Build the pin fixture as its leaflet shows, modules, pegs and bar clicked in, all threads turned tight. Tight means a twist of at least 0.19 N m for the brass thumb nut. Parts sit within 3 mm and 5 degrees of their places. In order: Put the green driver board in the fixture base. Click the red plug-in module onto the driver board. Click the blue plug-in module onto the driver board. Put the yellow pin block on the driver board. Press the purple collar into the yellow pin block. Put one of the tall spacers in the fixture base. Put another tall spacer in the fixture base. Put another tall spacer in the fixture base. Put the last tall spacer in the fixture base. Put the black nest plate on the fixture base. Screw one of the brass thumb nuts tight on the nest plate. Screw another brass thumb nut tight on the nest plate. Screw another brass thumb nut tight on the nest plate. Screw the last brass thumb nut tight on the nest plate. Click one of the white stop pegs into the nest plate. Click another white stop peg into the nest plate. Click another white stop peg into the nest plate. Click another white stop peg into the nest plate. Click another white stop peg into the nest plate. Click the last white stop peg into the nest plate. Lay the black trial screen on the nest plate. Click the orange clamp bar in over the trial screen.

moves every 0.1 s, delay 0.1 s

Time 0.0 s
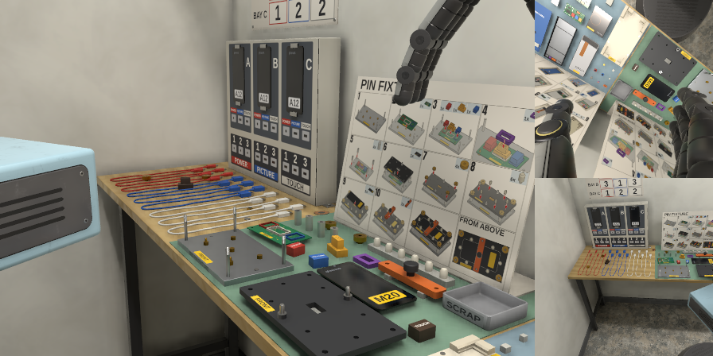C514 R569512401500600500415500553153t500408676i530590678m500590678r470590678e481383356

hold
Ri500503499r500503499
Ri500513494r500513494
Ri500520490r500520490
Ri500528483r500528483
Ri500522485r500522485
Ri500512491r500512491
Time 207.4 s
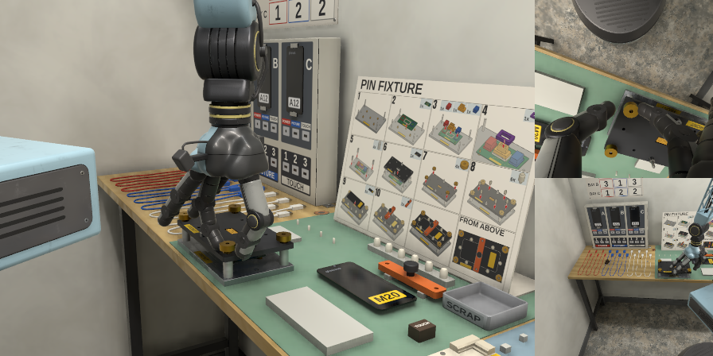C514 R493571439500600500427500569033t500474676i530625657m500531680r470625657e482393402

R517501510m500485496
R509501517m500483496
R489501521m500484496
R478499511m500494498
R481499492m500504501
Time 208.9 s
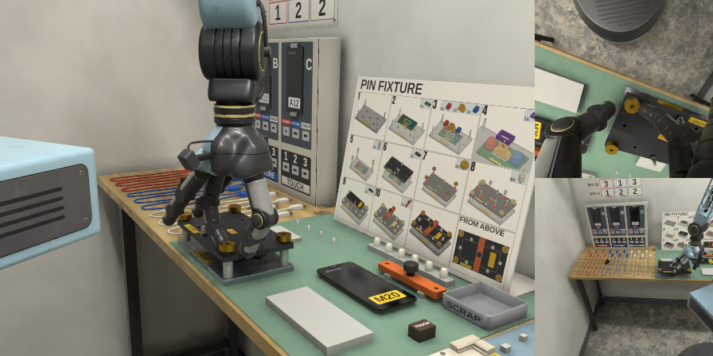C514 R496571441500600500427500569033t500475675i530625657m500531679r470625657e483394402

R478500512m500496499
R481500493m500499500
R484500481m500501501
R478500481
R490500482t500505498m500501500
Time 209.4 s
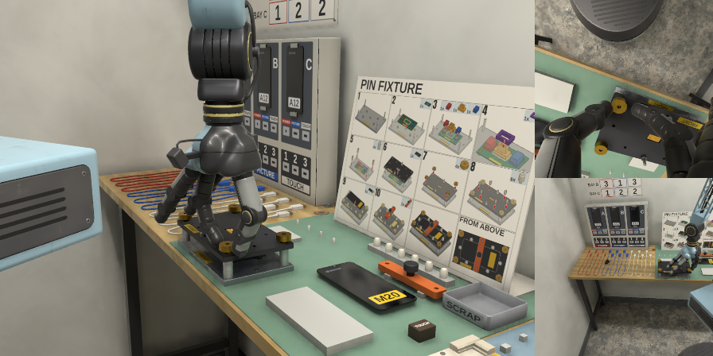C514 R489571442500600500428500569028t500471677i530625657m500522678r470625657e479393406

R512500478t500506498
R522500488t500503499
R518500508t500501500
R516500519t500499500
R523500521
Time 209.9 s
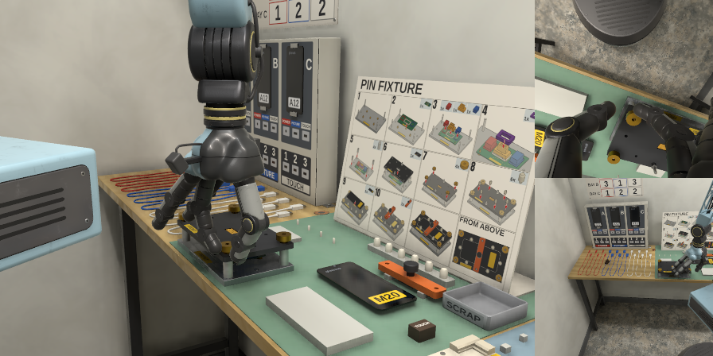C514 R491571436499600500427500568029t500475675i530625657m500528679r470625657e481392402

R511501519m500490498
R489501521m500489497
R477500512m500496499
R481499493m500500501
R484499481m500502501
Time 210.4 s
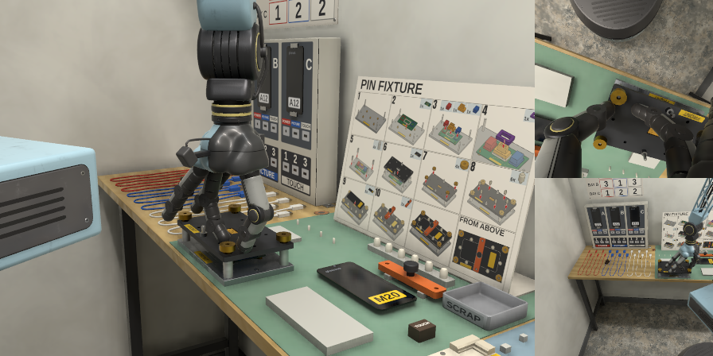C514 R492572446500600500427500569025t500474676i530625657m500521677r470625657e481394406

R479500481t500504499
R490500482t500506499
R512500478t500506499
R522500488t500503500
R518500508t500501500
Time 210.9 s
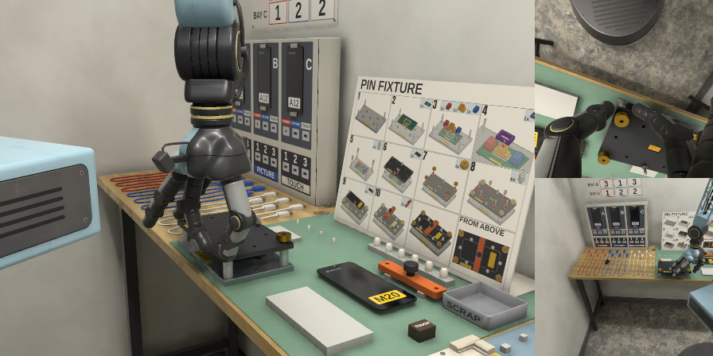C514 R488571436500600500427500569026t500475676i530625657m500523678r470625657e478391403

R516500519t500499500
R523500520m500494499
R511501518m500490497
R489501522m500489497
R477500513m500495499
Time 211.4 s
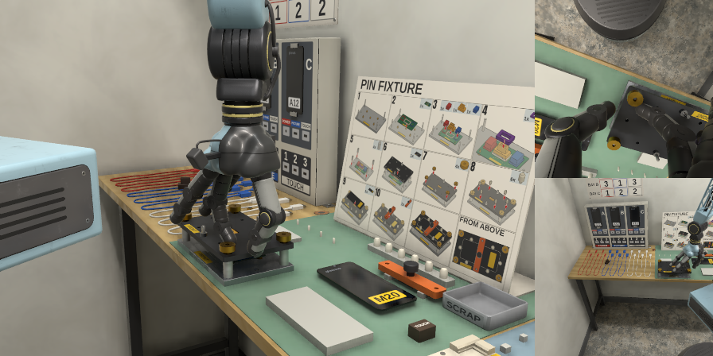C514 R497571442500600500427500569031t500475676i530625657m500529679r470625657e484394402

R481500493m500500501
R484499481m500502501
R478500480t500504499
R490500481t500506499
R512500478
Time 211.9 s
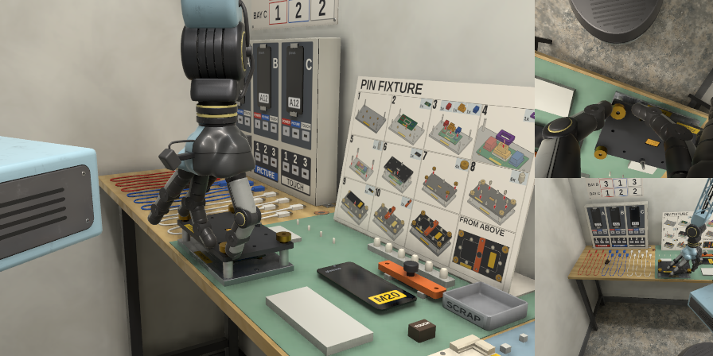C514 R487571441500600500427500569029t500470677i530625657m500523678r470625657e477392406

R522500488t500503500
R518500508t500501500
R509500515t500499500
R508500511m500495499
Rm500492498
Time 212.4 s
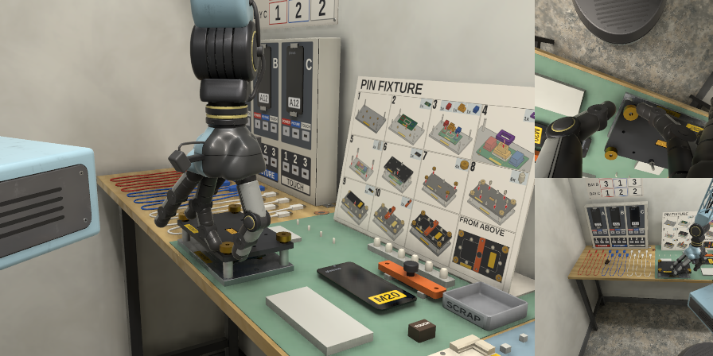C514 R492571439500600500427500568031t500475676i530625657m500530680r470625657e482393402

Rm500490498
Rm500487497
R508501503m500486497
R517501509m500485496
R509501517m500483496
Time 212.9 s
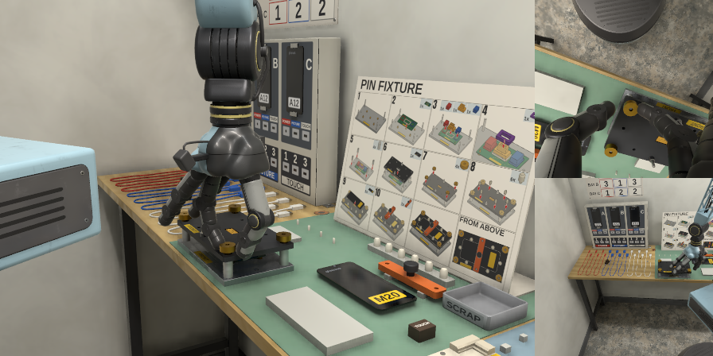C514 R494571440500600500427500569034t500474676i530625657m500531680r470625657e483393402

R489501521m500484495
R478499511m500493498
R481499492m500505501
R484500481m500508503
R479501481t500504499
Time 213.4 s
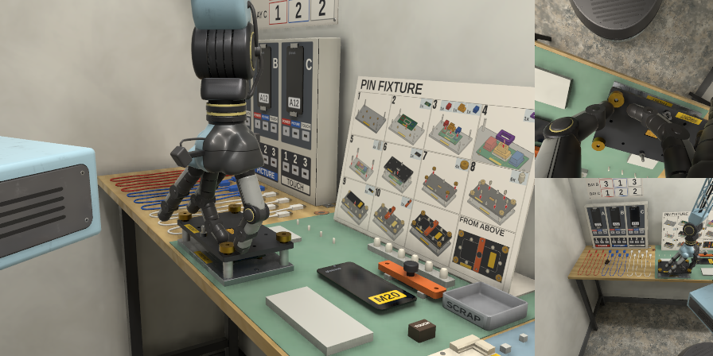C514 R491571446500600500428500569020t500472676i530625657m500515675r470625657e480393406

R490500482t500505499m500504501
R512500478t500506498
R522500488t500503499
R518500508t500501500
R516500519t500499500
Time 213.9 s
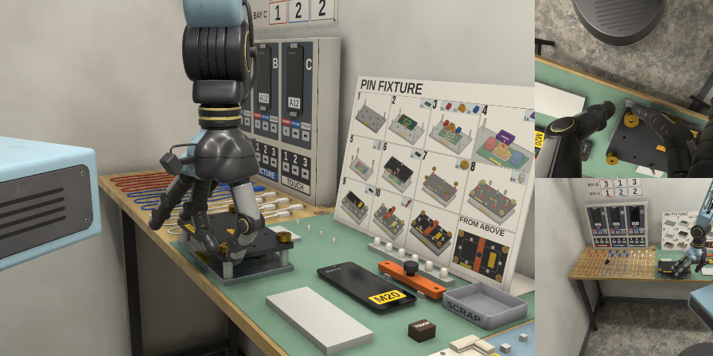C514 R491571435500600500427500569025t500475675i530625657m500523678r470625657e480392402

R523500522
R513501521m500490498
R490500521m500489498
R480499514m500496499
R487500497m500500501
